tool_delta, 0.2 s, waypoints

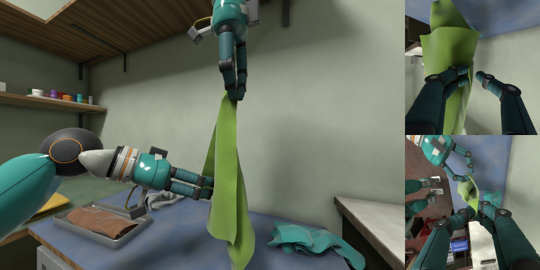R 56 -79 263, 8 98 16, 43 -17 89, 0, tips 0 -3 146, 12 5 148, -12 2 146. L 7 104 308, 86 34 39, -41 -1 91, 12, tips 0 14 145, 12 -14 146, -12 -14 146. Base. Head 26 0. Camera 1116, 0 0 100, 100 0 0

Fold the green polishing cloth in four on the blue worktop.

R500500500t500522486i500480489m500484492 L500500501500500500502t500502501i500499501m500500501 B500500500
